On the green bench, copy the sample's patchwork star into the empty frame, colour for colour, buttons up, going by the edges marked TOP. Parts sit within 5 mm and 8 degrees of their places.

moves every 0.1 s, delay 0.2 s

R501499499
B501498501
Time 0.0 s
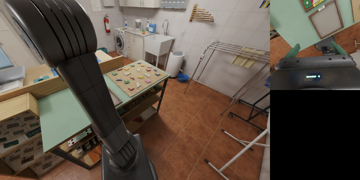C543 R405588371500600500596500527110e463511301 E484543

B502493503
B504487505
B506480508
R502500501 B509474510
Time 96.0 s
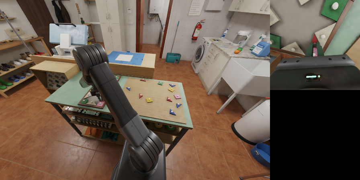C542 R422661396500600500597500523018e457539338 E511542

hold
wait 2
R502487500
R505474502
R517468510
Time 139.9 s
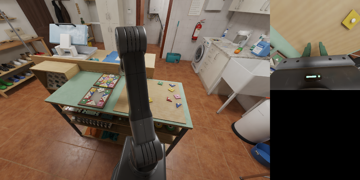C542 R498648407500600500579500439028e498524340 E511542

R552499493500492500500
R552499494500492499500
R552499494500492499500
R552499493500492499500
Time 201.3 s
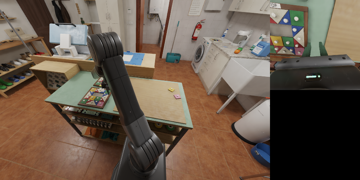C542 R448648402499600500600501499028e474528337 E511542

R553499501
R553499501
R553499501
R553500501500501499500
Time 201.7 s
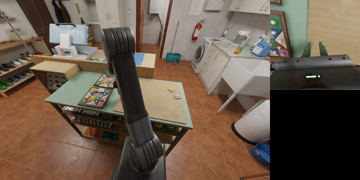C542 R474648403499600500600501499028e488524337 E511542

R553499501
R554499501
R553499501
R553500501
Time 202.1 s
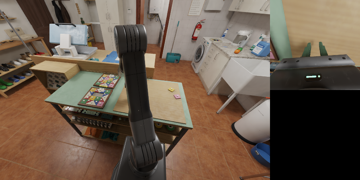C542 R495648404500600500600500498028e495523338 E511542

R553499501
R553499501
R553499501
R553500501
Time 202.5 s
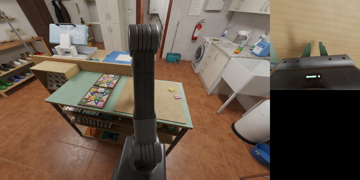C542 R518648404500600500600500498028e506523340 E511542

R552500501
R552499501
R552499501
R553499501
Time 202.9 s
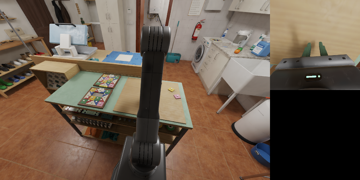C542 R541648405500600500600500498028e517525343 E511542

R553500501
R552499501
R552499501
R552500501
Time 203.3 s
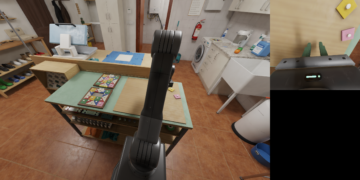C542 R565648406500600500600500498028e529529346 E511542

R551502501
R548504501
R535509500
R521513500
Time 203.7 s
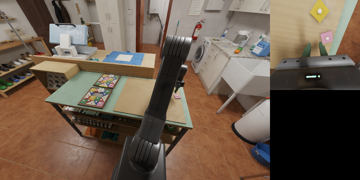C542 R588649407500600500600500498028e541535349 E511542

R509509500
hold
hold
R498499499500501500500
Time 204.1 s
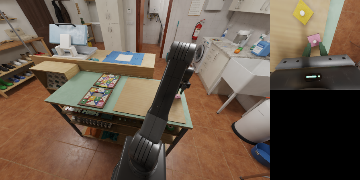C542 R599653407500600500600500498028e548540351 E511542

hold
hold
hold
hold
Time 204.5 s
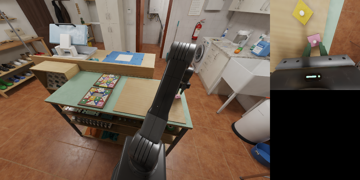C542 R599653407500600500600500497028e548540351 E511542

hold
R498499500
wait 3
R499503499
R499507499
R499511499
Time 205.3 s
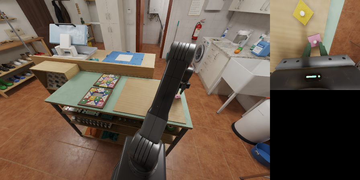C542 R599653407500600500600500497028e548540352 E511542

R499513499
R499512499
R499509499
R499504499
